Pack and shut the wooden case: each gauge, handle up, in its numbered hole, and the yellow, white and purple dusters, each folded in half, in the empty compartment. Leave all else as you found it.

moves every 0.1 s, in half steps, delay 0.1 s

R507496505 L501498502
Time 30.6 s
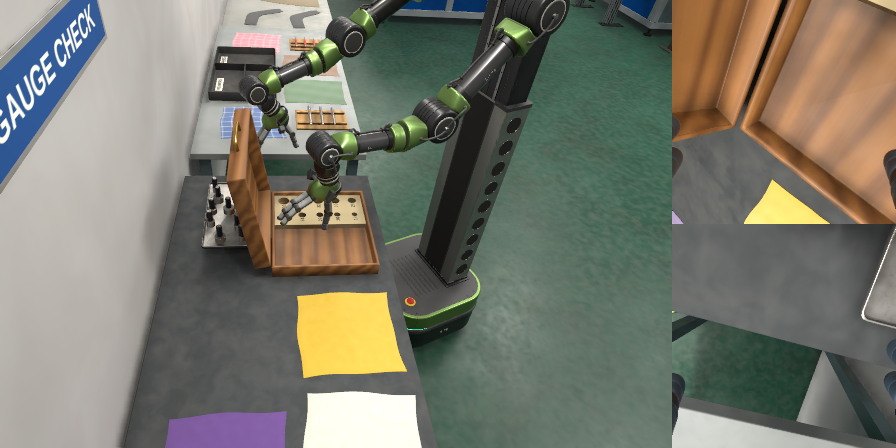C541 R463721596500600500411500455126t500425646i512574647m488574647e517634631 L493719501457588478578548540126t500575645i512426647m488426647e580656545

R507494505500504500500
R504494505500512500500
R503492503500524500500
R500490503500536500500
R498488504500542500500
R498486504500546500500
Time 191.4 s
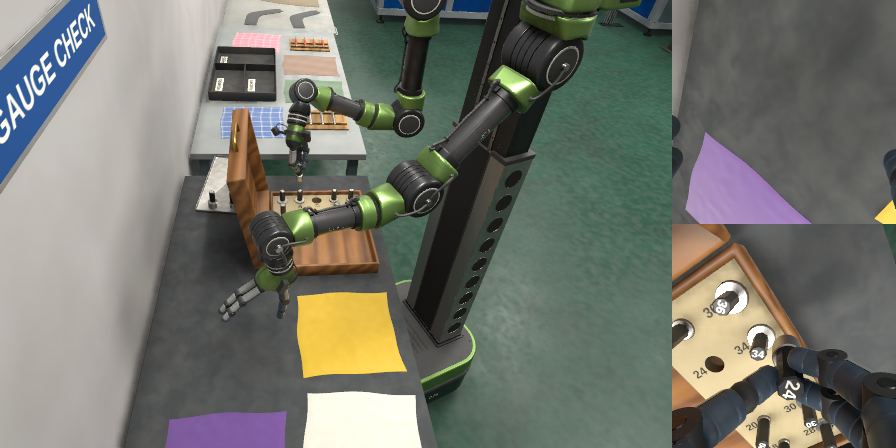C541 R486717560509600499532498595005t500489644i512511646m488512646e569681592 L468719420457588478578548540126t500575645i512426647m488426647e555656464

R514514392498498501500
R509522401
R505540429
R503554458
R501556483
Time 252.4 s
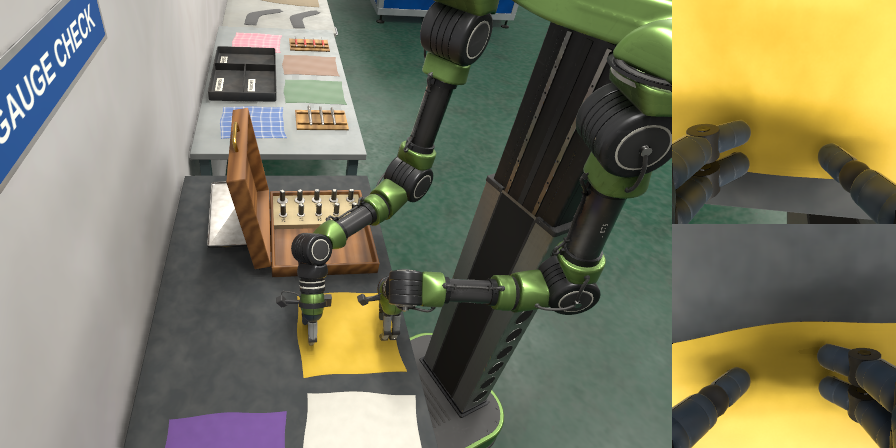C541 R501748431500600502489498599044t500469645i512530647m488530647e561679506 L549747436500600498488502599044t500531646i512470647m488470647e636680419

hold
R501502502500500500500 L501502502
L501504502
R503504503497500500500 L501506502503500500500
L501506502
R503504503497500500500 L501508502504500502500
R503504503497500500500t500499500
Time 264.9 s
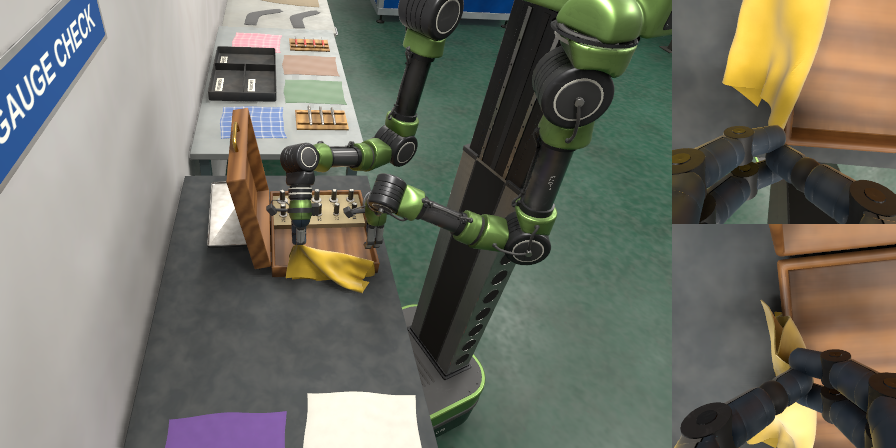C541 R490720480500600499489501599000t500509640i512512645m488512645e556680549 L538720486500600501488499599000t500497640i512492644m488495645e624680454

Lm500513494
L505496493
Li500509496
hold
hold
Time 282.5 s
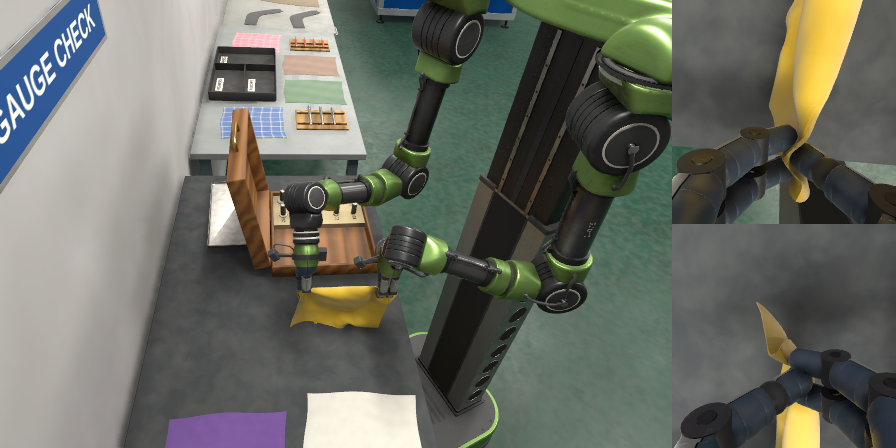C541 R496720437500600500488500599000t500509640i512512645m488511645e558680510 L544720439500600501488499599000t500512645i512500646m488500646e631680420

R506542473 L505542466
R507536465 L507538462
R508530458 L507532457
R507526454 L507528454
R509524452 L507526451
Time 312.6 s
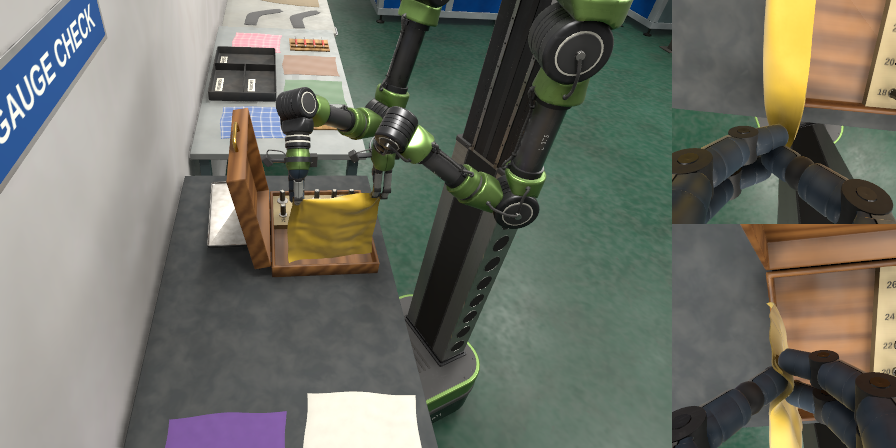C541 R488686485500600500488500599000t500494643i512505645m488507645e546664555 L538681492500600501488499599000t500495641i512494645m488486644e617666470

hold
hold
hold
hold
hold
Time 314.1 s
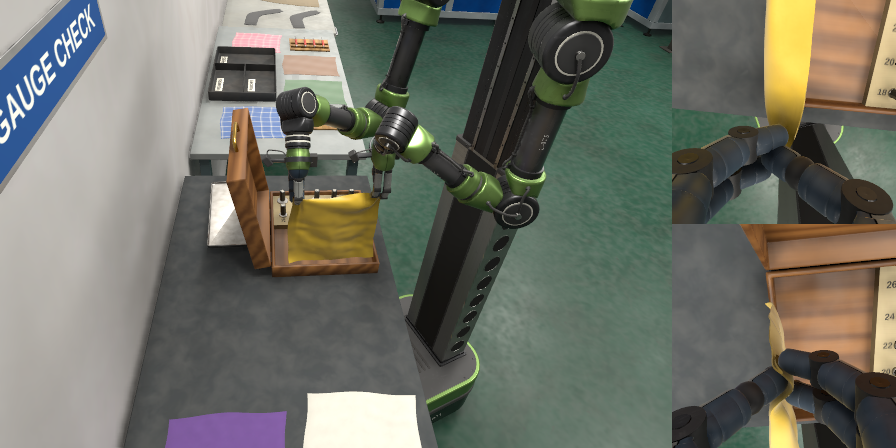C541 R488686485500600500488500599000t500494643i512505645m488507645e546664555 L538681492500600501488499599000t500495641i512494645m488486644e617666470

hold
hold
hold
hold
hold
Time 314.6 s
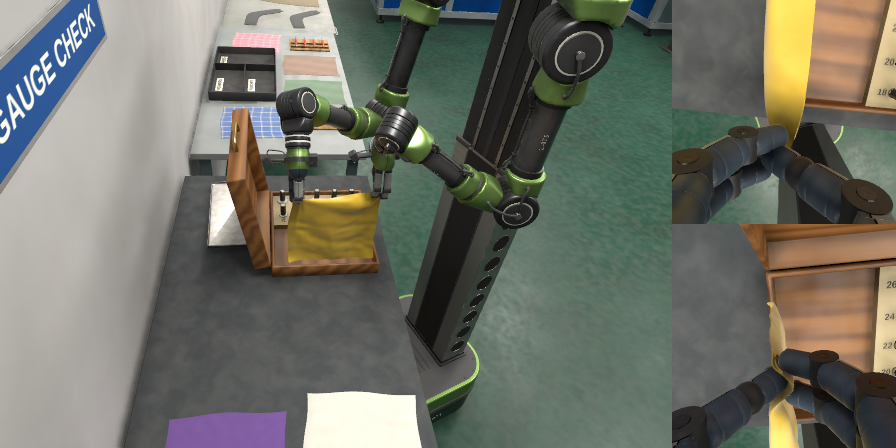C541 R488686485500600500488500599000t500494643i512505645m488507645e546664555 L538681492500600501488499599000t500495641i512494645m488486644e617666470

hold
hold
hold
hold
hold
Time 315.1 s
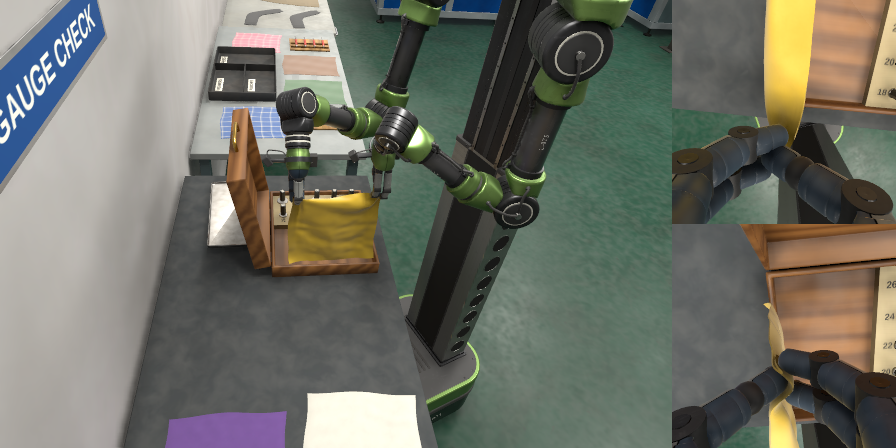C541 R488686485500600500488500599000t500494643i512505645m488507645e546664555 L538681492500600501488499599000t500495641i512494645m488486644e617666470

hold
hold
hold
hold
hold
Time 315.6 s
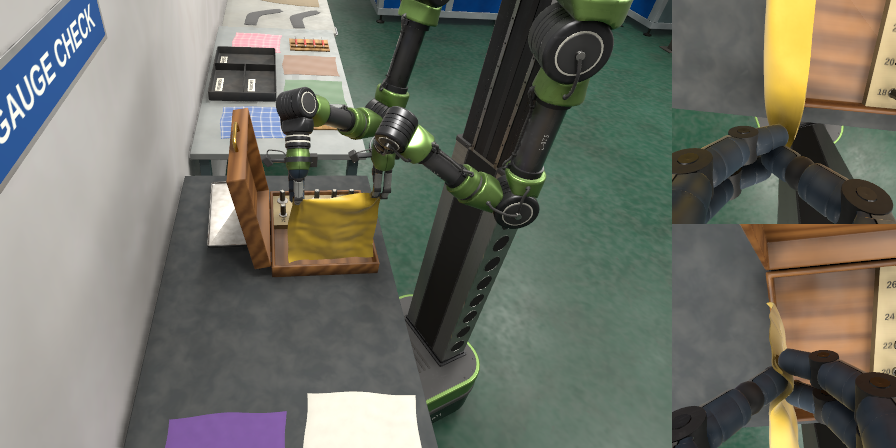C541 R488686485500600500488500599000t500494643i512505645m488507645e546664555 L538681492500600501488499599000t500495641i512494645m488486644e617666470

R498498510 L499500508
R496500520 L496498517
R492500534 L491498529
R487500543 L489498539
R485500550 L489498545
R487500554 L488498547501500502500
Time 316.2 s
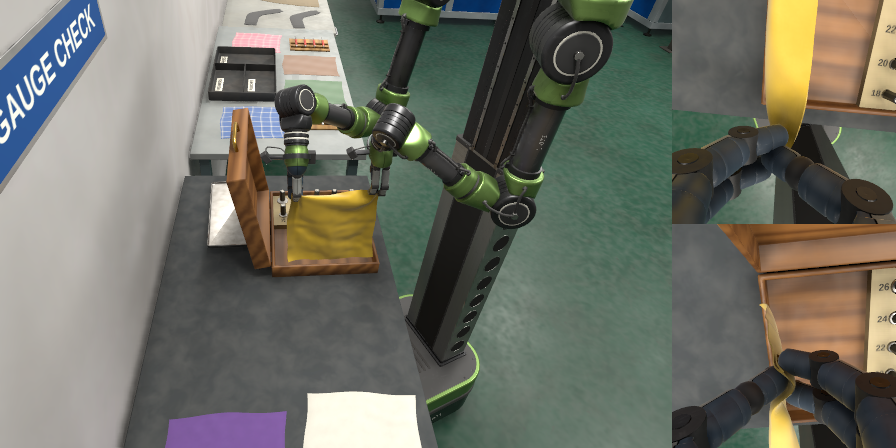C541 R486686491500600500488500599000t500494643i512505645m488507645e547664557 L537681497500600500488500599000t500495641i512494645m488486644e614666470

R489502555 L490500546
R492502555 L491502548
R494502553 L493502546
R494502553 L494502548
R495502552 L494502548
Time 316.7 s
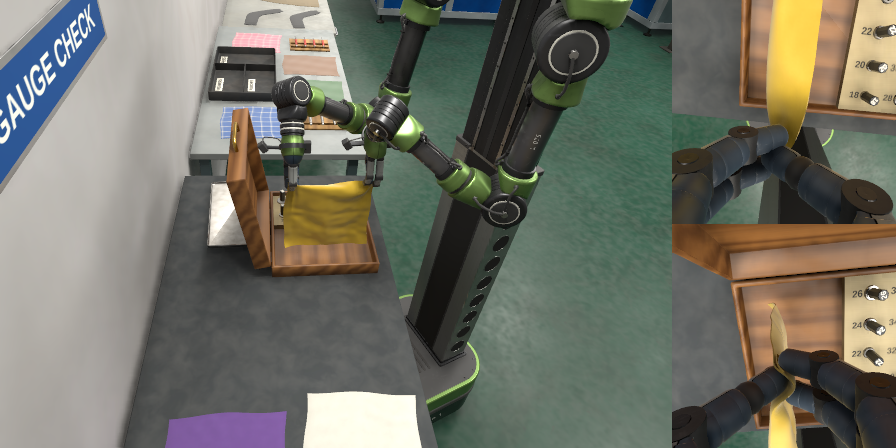C541 R483687502500600500488500599000t500494643i512505645m488507645e549665561 L534681507500600501488499599000t500495641i512494645m488486644e610666471

R494502553 L494502548
R494502553 L493502546
R494502553 L496502546
R494502553 L496502546
R495504552 L496502546
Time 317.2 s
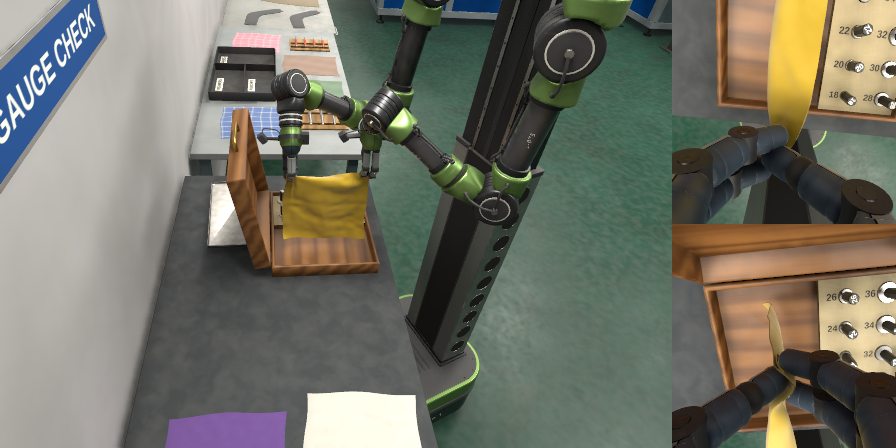C541 R481687514500600500488500599000t500494643i512505645m488507645e552665564 L532682517500600501488499599000t500495641i512494645m488486644e606666473

R495506552 L496506546
R497508551 L494508545
R497510548 L496510541
R497510542 L498510537
R498508534 L501508528
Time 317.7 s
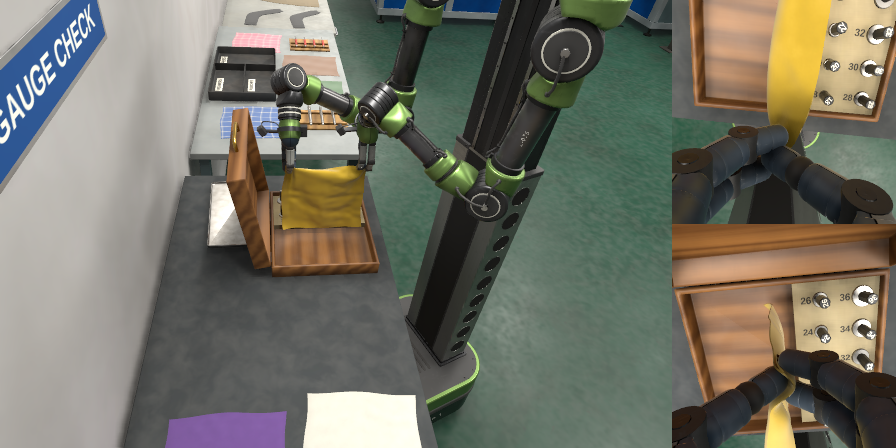C541 R480689525500600500488500599000t500494643i512505645m488507645e554666566 L530684527500600501488499599000t500495641i512494645m488486644e603665475

R500504524 L502506520
R502502514 L502502511
hold
hold
hold
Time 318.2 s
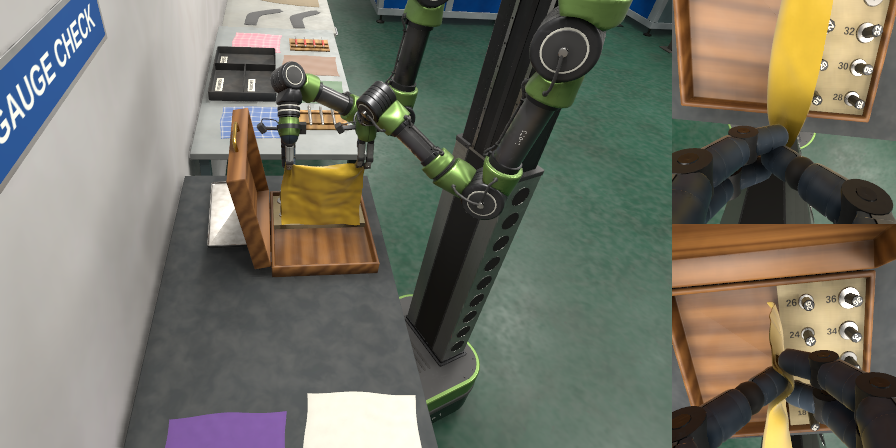C541 R479690529500600500488500599000t500494643i512505645m488507645e555666566 L530685530500600501487499599000t500495641i512494645m488486644e602665476

L502500499
hold
R503498497
hold
hold
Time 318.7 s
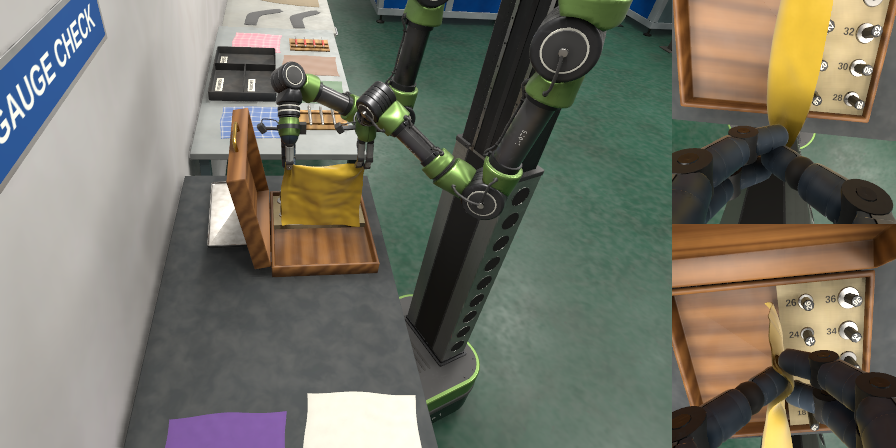C541 R479690529500600500488500599000t500494643i512505645m488507645e555666566 L530685530500600501488499599000t500495641i512494645m488486644e602665476

R504498499
hold
hold
hold
hold
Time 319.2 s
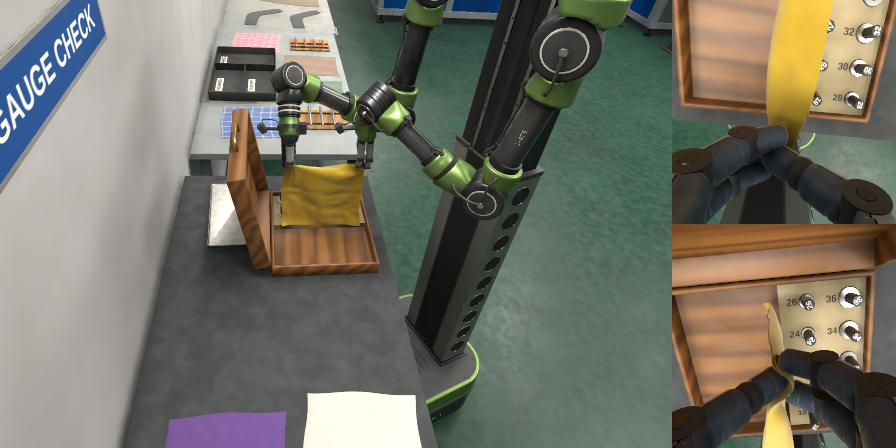C541 R479690529500600500488500599000t500494643i512505645m488507645e555666567 L530685530500600501488499599000t500495641i512494645m488486644e602665476

hold
hold
R502504496 L504504499
R503510492 L503510497
R504518486 L505520496
R505522482 L503526492
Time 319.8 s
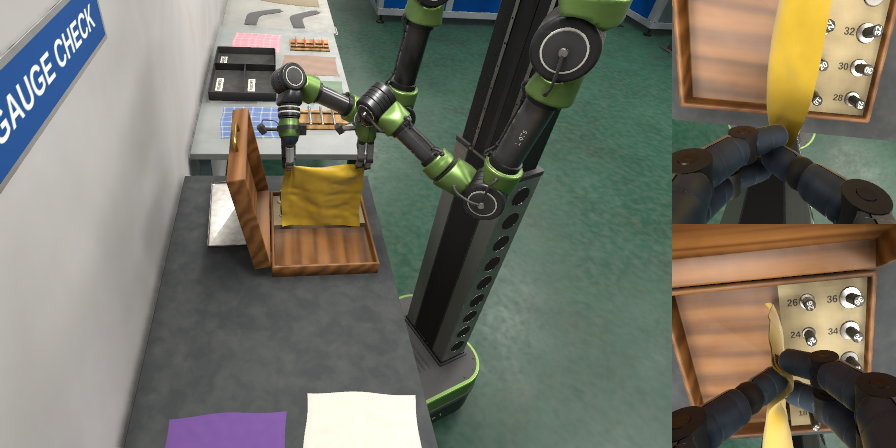C541 R479691528500600500488500599000t500494643i512505645m488507645e555666566 L530686530500600501488499599000t500495641i512494645m488486644e603665475

R506524479 L505526488
R507522475 L505522482
R506518471 L506518476
R506514468 L506516471
R506514468 L506516471
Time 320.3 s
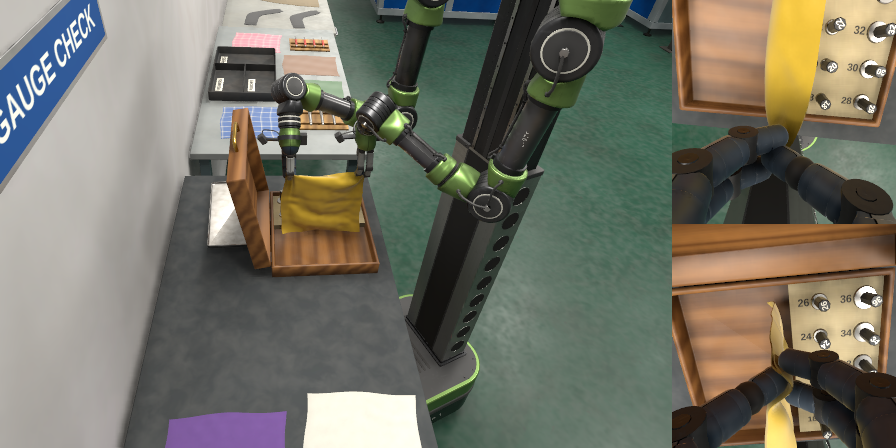C541 R480696523500600500488500599000t500494643i512505645m488507645e556666566 L531691527500600501487499599000t500495641i512494645m488486644e606666473

R506516468 L506518471
R506520471 L506518473
R505522472 L504520475
R506522473 L506522476
R506522473 L506522476
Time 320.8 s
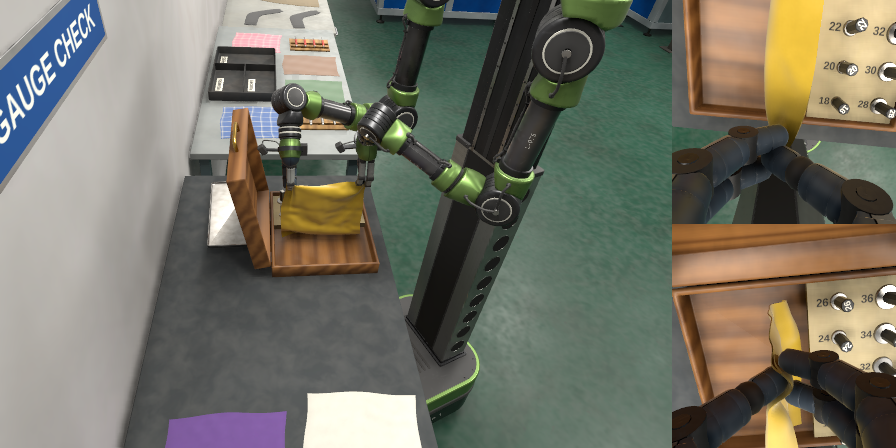C541 R481700516500600500488500599000t500494643i512505645m488507645e556666566 L531695521500600501488499599000t500495641i512494645m488486644e610666471

R506520476 L506520479
R504518478 L506518479
R504514483 L504514483
R504510486 L502510487
L502506493
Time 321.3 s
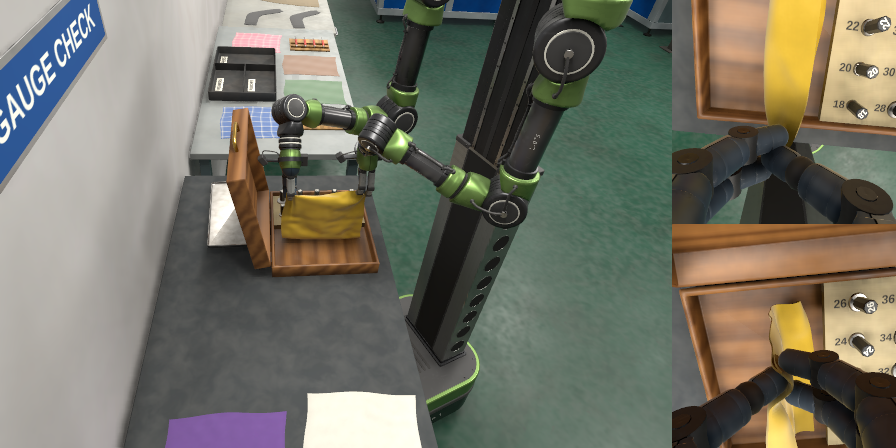C541 R481705512500600500488500599000t500494643i512505645m488507645e556666565 L532699516500600501488499599000t500495641i512494645m488486644e613666470

R503502497
L503500500
hold
hold
hold
hold
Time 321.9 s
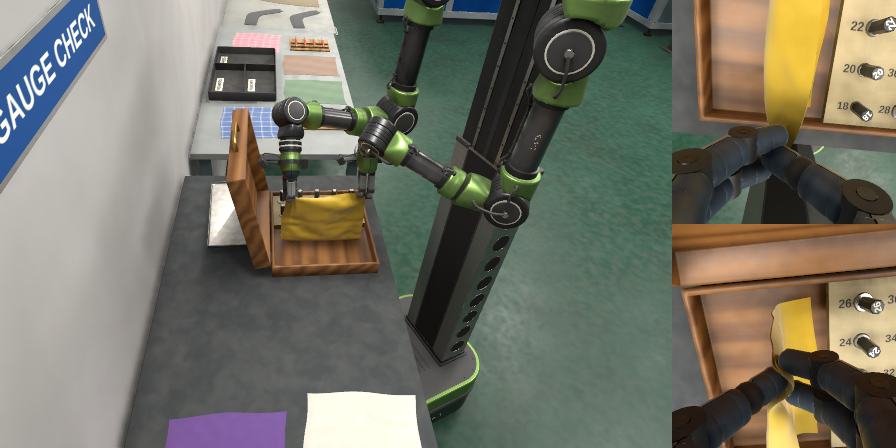C541 R482705511500600500488500599000t500494643i512505645m488507645e556666565 L532700516500600501488499599000t500495641i512494645m488486644e613666470

hold
R503504495 L503504495
R504510489 L504510489
R504518480 L504518480
R504522475 L506524476
R505526472 L506528471
R506528471 L508528469
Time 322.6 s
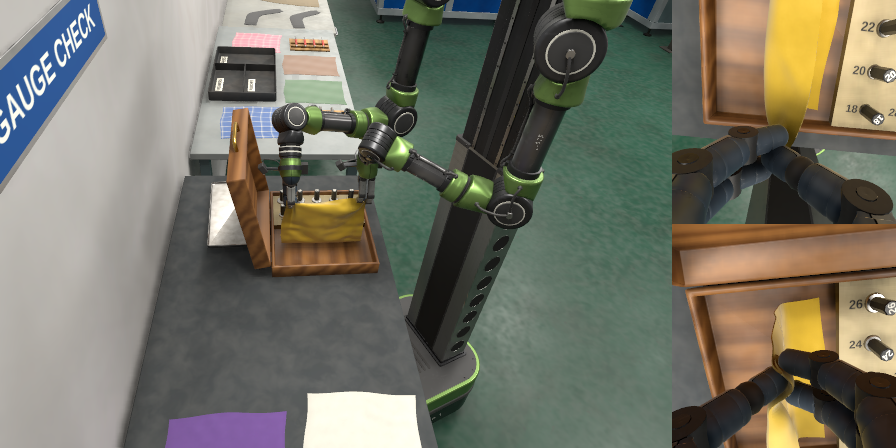C541 R482709507500600500488500599000t500494643i512505645m488507645e555666565 L532704512500600501487499599000t500495641i512494645m488486644e616666469

R506528471 L506528471
R506528471 L506528471
R505528469 L506530471
R505528469 L505530469
R506528471 L505530469
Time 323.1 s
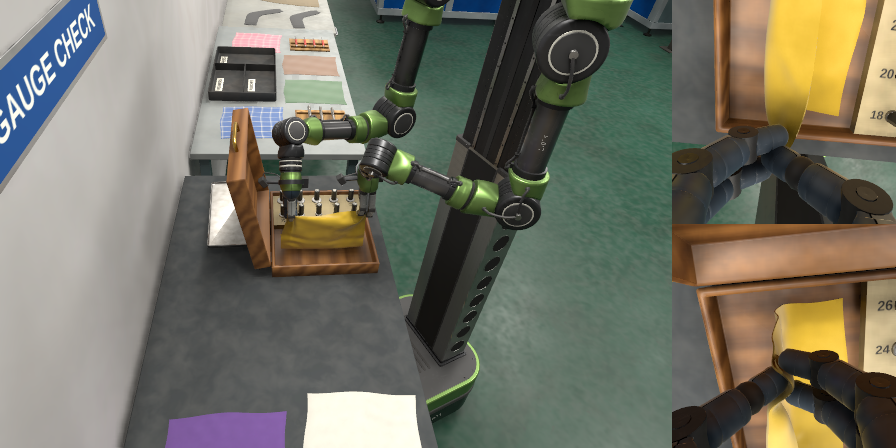C541 R483716500500600500488500599000t500494643i512505645m488507645e554666563 L533710505500600501488499599000t500495641i512494645m488486644e619666469

R506528471 L505528469
R506528473 L506526473
R506524476 L506524476
R504518480 L505518482
R504512486 L504512486
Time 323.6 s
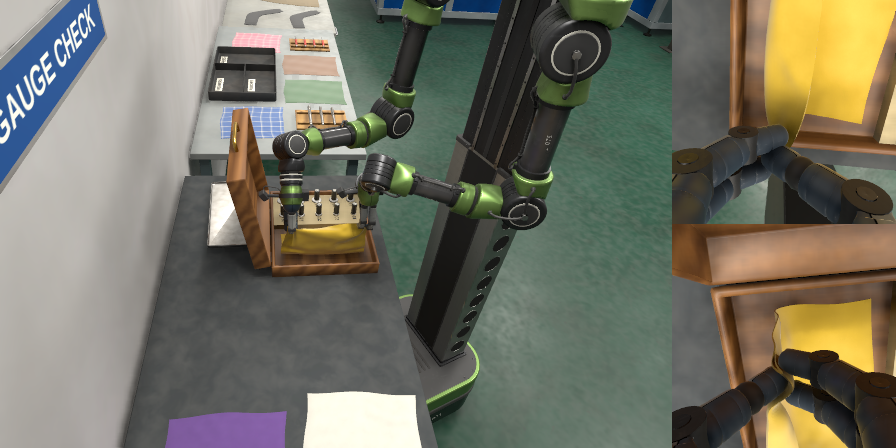C541 R484721495500600500488500599000t500494643i512505645m488507645e552665562 L534716499500600501488499599000t500495641i512494645m488486644e622665469

L503508492
hold
R503500500
hold
L501498502
hold
R500500503 L501500504
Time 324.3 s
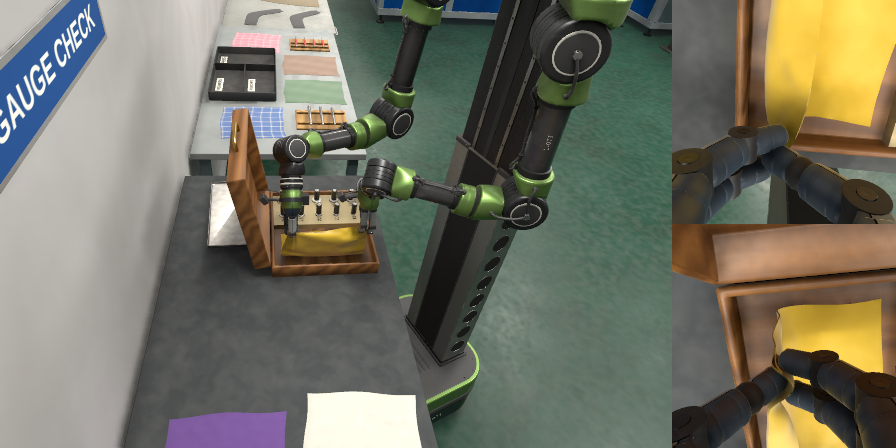C541 R484722494500600500488500599000t500494643i512505645m488507645e552665561 L534717498500600501487499599000t500495641i512494645m488486644e622665469

R501502507 L501502510
R499506514 L499506520
R500510521 L499510530
R498512525 L498514537
R500514527 L497516540
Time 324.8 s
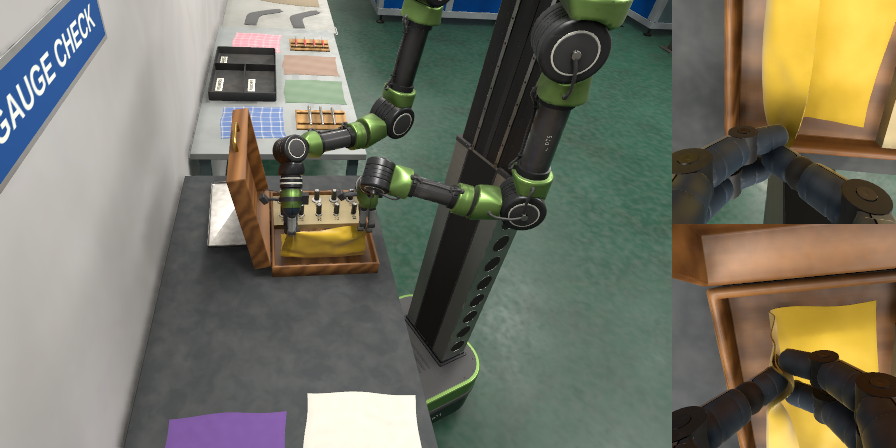C541 R483724497500600500488500599000t500494643i512505645m488507645e553665562 L534719503500600501488499599000t500495641i512494645m488486644e621666469

R500514527 L497516540
R498516525 L499516538
R500516524 L498520537
R500518524 L499522535
R500520524 L498524534
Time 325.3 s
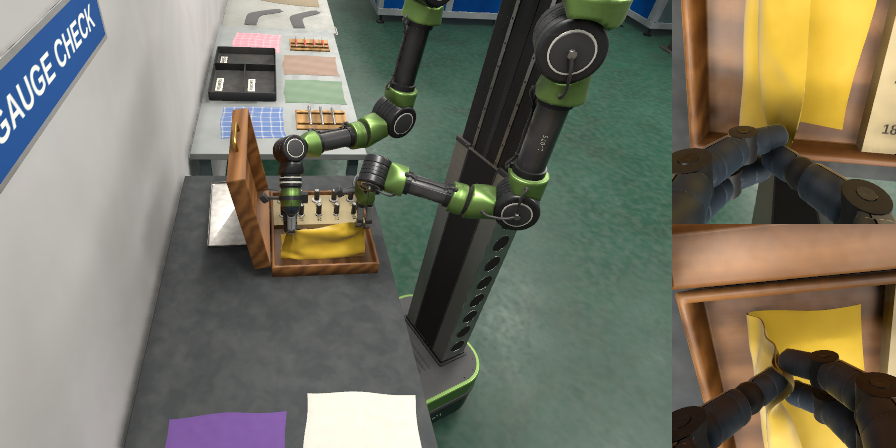C541 R483727501500600500488500599000t500494643i512505645m488507645e554666564 L533722510500600501488499599000t500495641i512494645m488486644e619666469

R499520523 L499526533
R497520521 L499528533
R497520521 L499528533
R499520520 L498528531
R500522518 L498528528
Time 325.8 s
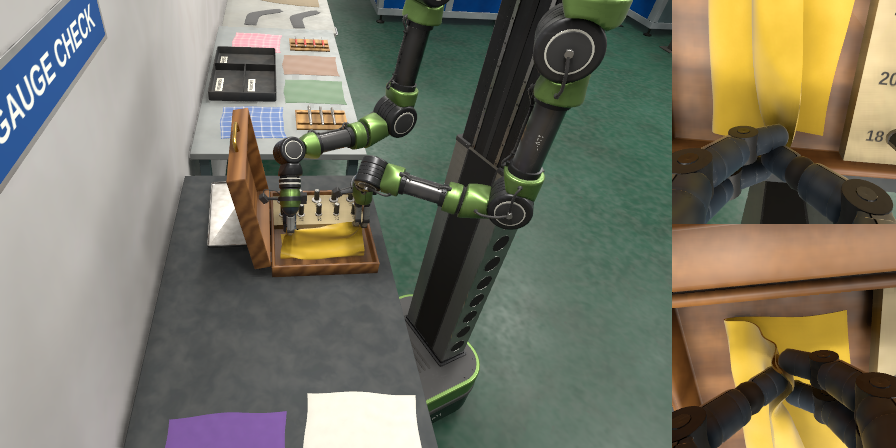C541 R482732507500600500488500599000t500494643i512505645m488507645e555666565 L532729518500600501488499599000t500495641i512494645m488486644e615666469

R499524517 L501530526
R499526517 L503534521
R499526514 L503536519
R501526513 L502538517
R499524511 L500536516
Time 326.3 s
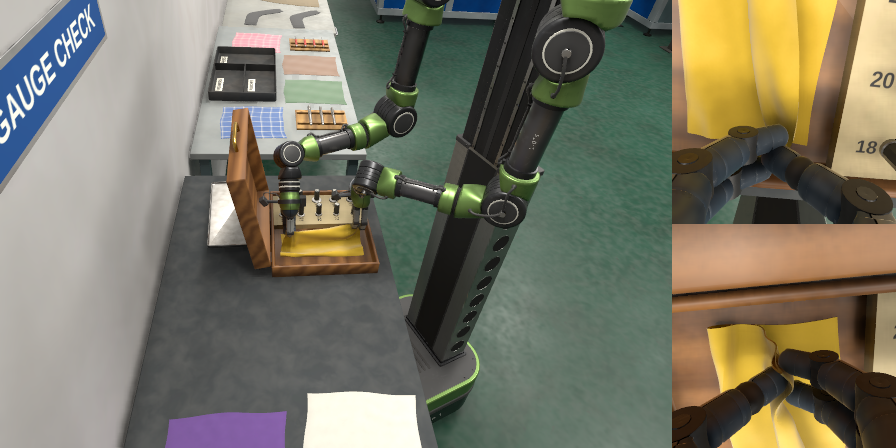C541 R481738510500600500488500599000t500494643i512505645m488507645e555666565 L532736522500600501487499599000t500495641i512494645m488486644e612666470

R498524510 L502534514
R499518508 L502528511
R500514506 L504522507
R501508504 L502512506
R501504502 L503506503
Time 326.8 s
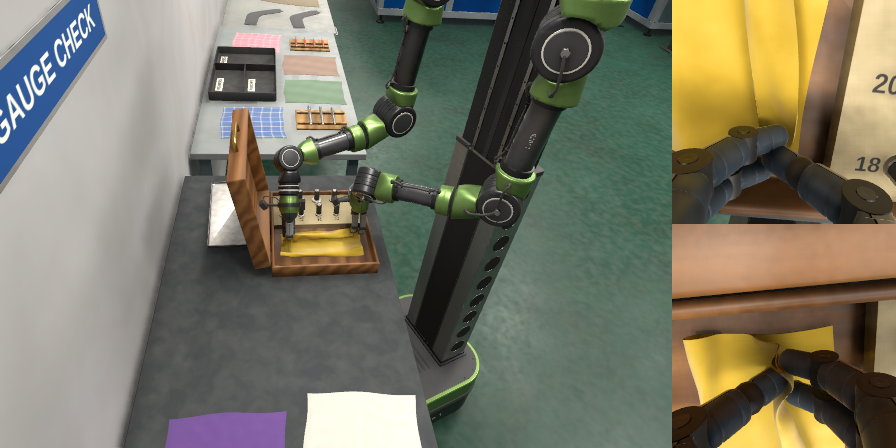C541 R481742512500600500488500599000t500494643i512505645m488507645e554666565 L532742525500600501487499599000t500495641i512494645m488486644e610666471

hold
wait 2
R502494496 L502494496
R503490492 L503488492
R504482486 L504480486
R504478483 L505476482
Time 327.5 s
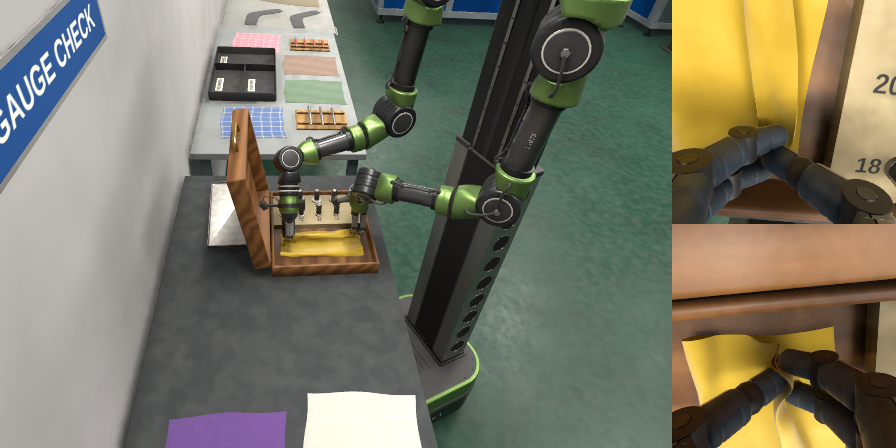C541 R481742511500600500488500599000t500494643i512505645m488507645e554666565 L532742524500600501487499599000t500495641i512494645m488486644e610666471

R504474480 L506472479
R504472480 L504470478
R506474479 L504470478
R504476480 L503474479
R502484485 L504484486
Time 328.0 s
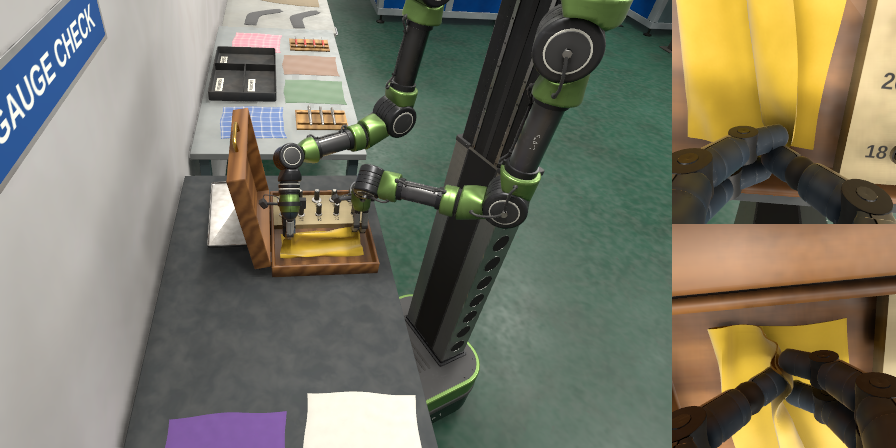C541 R482736507500600500488500599000t500494643i512505645m488507645e554666564 L532736519500600501488499599000t500495641i512494645m488486644e614666470

R502496490 L503498492
R500510497 L503514500
R501520504 L502524509
R501526510 L502530514
R501528513 L500532516
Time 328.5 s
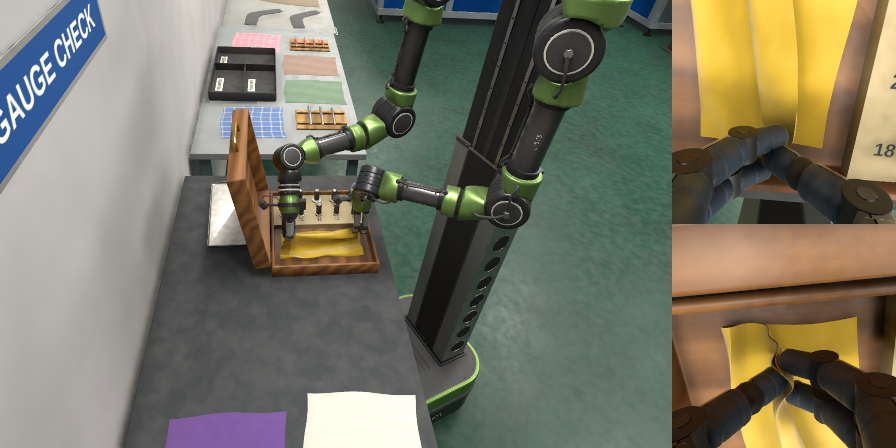C541 R481737505500600500488500599000t500494643i512505645m488507645e554666564 L532737519500600501488499599000t500495641i512494645m488486644e613666470

R501528513 L500530516
R499524511 L502526514
R499518508 L502520511
R500512506 L501514507
L501508504
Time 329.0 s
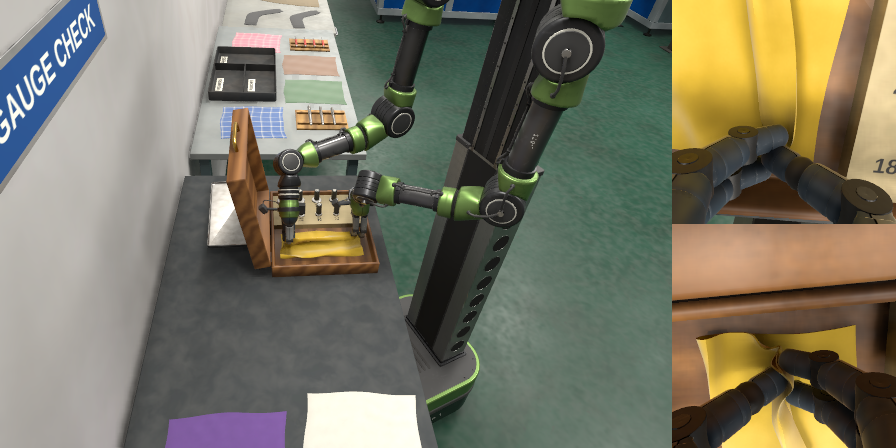C541 R481743508500600500488500599000t500494643i512505645m488507645e553665564 L532743522500600501488499599000t500495641i512494645m488486644e611666471

R501502502
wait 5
L504500499
hold
hold
hold
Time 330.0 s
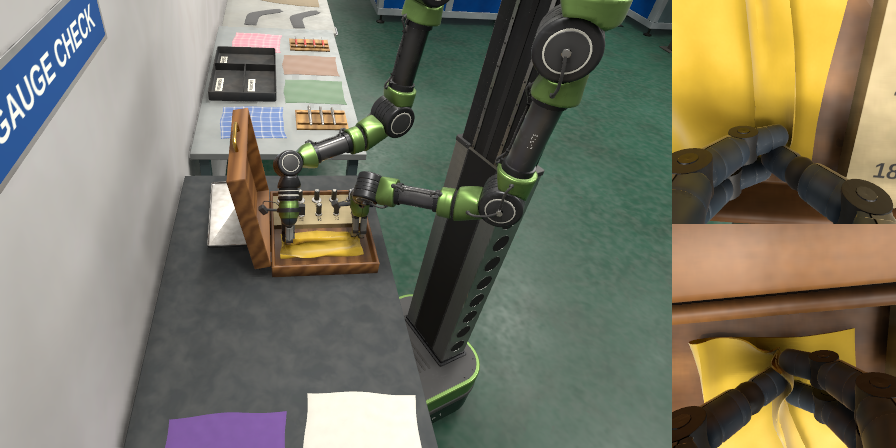C541 R481743508500600500488500599000t500494643i512505645m488507645e553665564 L532744522500600501488499599000t500495641i512494645m488486644e611666471

R503500503 L501500502
R501500507 L501500504
R501500513 L501500510
R499500514 L501500513
R500500516 L500500516
R499500514 L500500516
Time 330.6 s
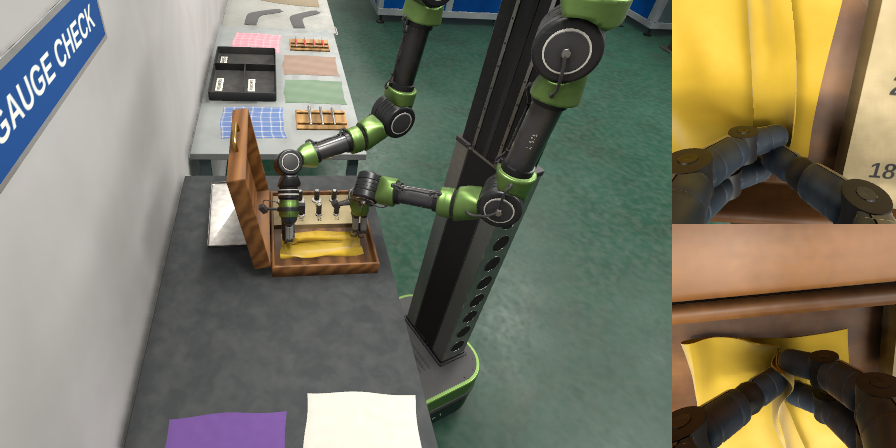C541 R481744510500600500488500599000t500494643i512505645m488507645e554666564 L532744523500600501488499599000t500495641i512494645m488486644e610666471

R501500513
L501500507
hold
R501498502
hold
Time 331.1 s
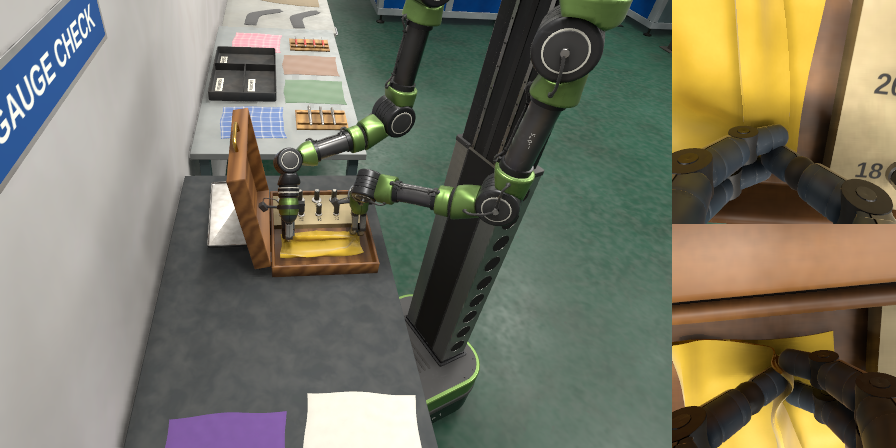C541 R480744512500600500488500599000t500494643i512505645m488507645e554666565 L532744525500600501487499599000t500495641i512494645m488486644e609666472

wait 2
Rt500515492 Lt500488493i500514494
Rt500507496i500495497m500495497 Lt500498498i500506497m500503499
Rt500491501i500509501m500509501 Lt500515502i500492500m500495501
Rt500481503i500519502m500518502 Lt500527504i500482501m500489502
Rt500478503i500521502m500520502 Lt500526503i500481501m500487502
Rt500485502i500515501m500514501 Lt500522502m500491501
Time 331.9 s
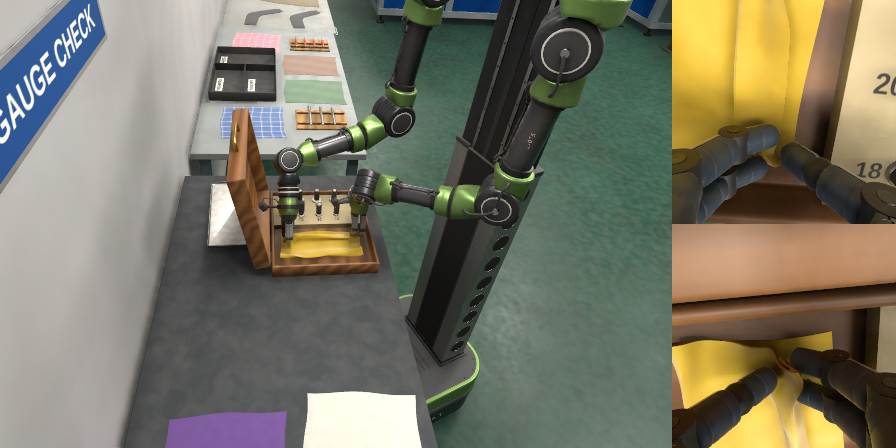C541 R480744512500600500488500599024t500479645i512520646m488520646e554666565 L532744525500600501488499599020t500516645i512481646m488478646e609666472

Rt500494500i500506500m500506500 Lt500511501m500496501
Lt500507501
Lt500507501
Lt500507501
Lt500508502
Lt500509502
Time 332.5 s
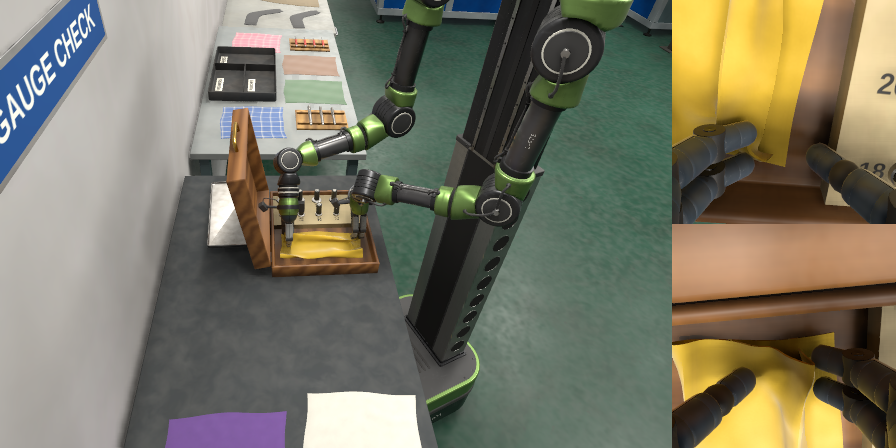C541 R480744512500600500488500599036t500473645i512526647m488526646e554666565 L532744525500600501487499599033t500523645i512474646m488474647e610666471

R503498503 L501496504
R502494506 L501490504t500510502
R502486511 L501480504t500510502
R504472510 L501466504t500510502
R505460509 L501454502t500509501
R508452501 L502450493
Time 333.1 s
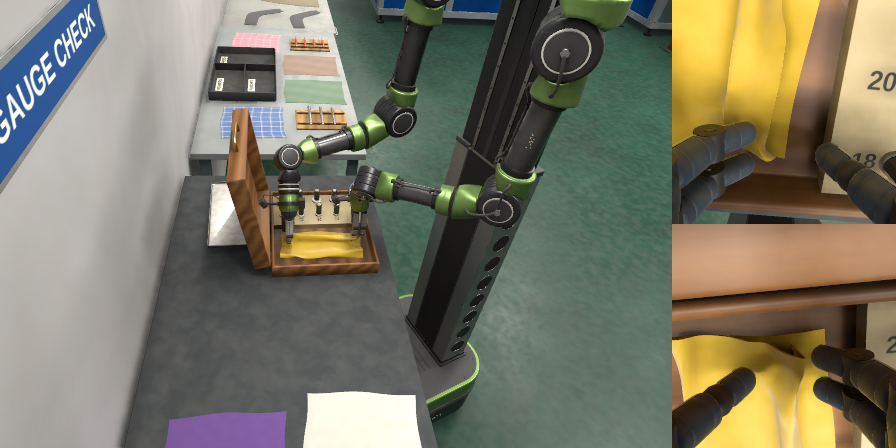C541 R481741513500600500488500599036t500473645i512526647m488526646e555666565 L532740525500600501488499599041t500532647i512474646m488474647e610666471

R512448495 L502448485t500496499
R512448487 L506452476t500494499
R514448482 L505452472t500494499
R514450480 L506454471
R514452480 L505456469t500498500
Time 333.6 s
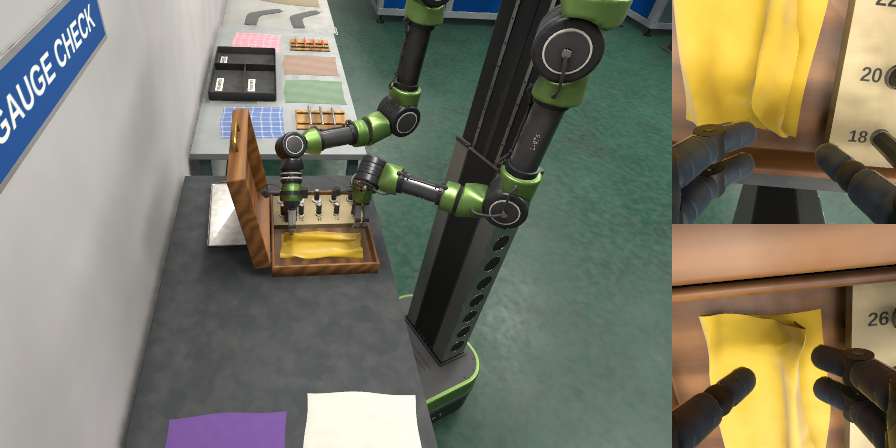C541 R483730511500600500488500599036t500473645i512526647m488526646e558666566 L532730521499600501488499599038t500529646i512474646m488474647e613666470

R514454482 L506460471
R512460484 L504464475
R509468486 L504470480
R508476491 L504478486
L503488492
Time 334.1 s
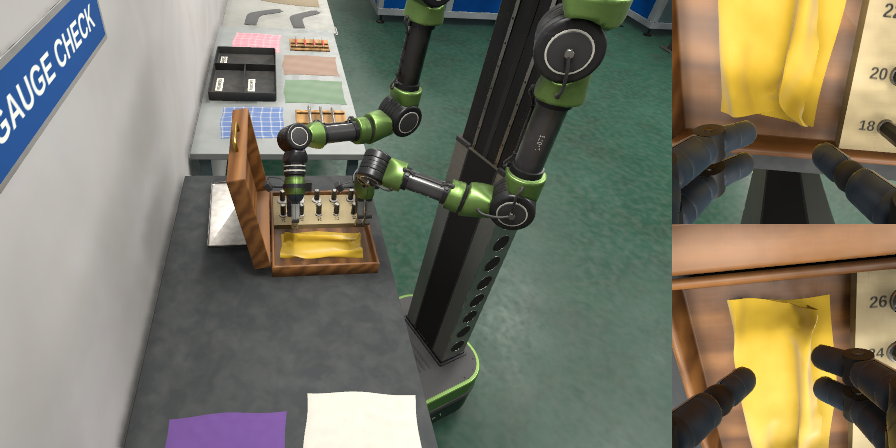C541 R485721508500600500488500599036t500473645i512526646m488526646e558666567 L533722515500600501488499599037t500527646i512474646m488474647e617666469

hold
L503498500
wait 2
R500506506
R495518510
R493532517
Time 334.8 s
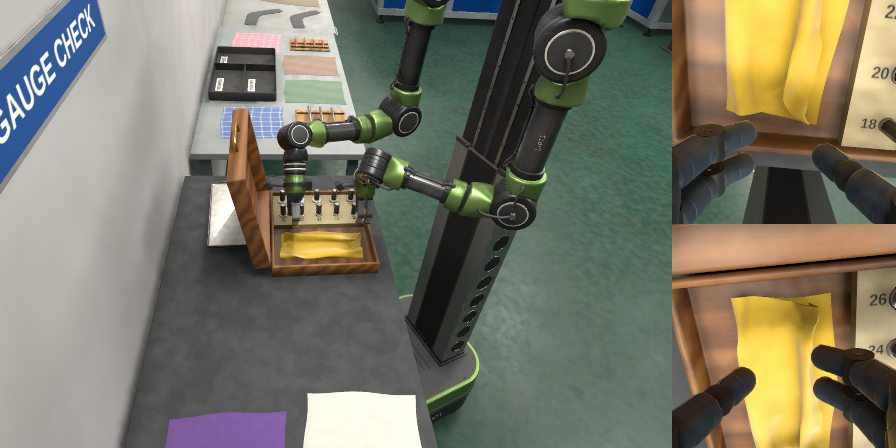C541 R485721508500600500488500599036t500473645i512526646m488526646e558666567 L533721515500600501488499599037t500527646i512474646m488474647e617666469

R490544522
R488550526
R487554527
R489556523
R492556518
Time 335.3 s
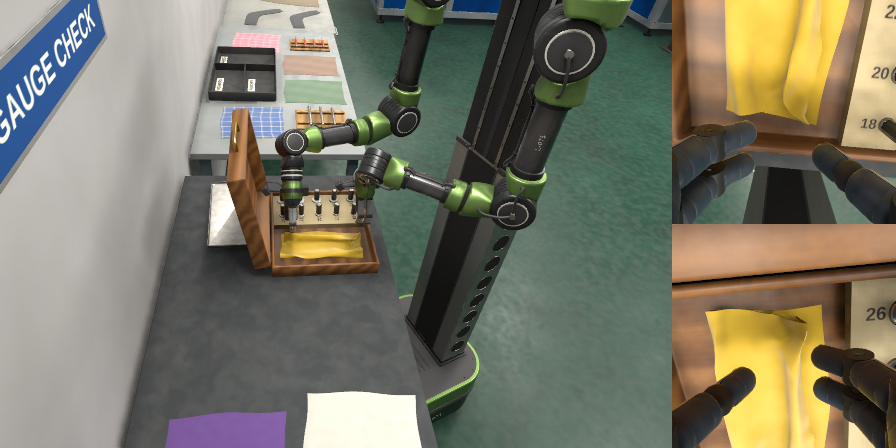C541 R482731513500600500488500599036t500473645i512526646m488526646e557666566 L533721515500600501488499599037t500527646i512474646m488474647e617666469

R494554511
R495548507
R497538503
R501528502
hold
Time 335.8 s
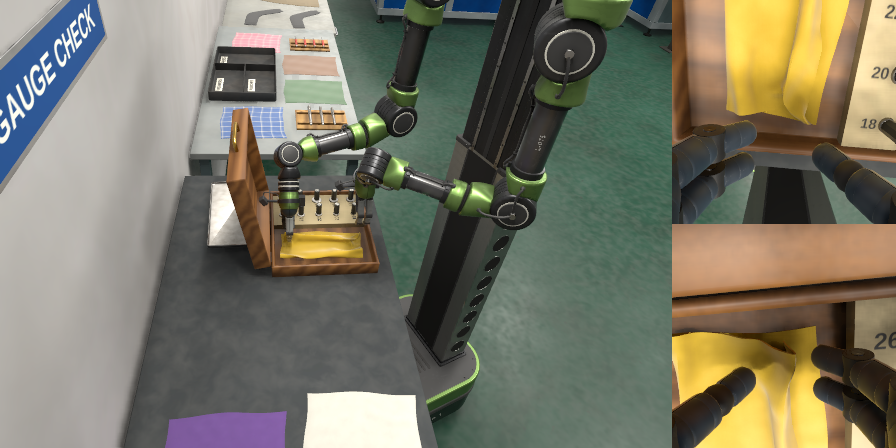C541 R480742515500600500488500599036t500473645i512526646m488526646e555666565 L533721515500600501488499599037t500527646i512474646m488474647e617666469

R503506500
hold
hold
hold
Rt500505500i500495500m500495500
hold
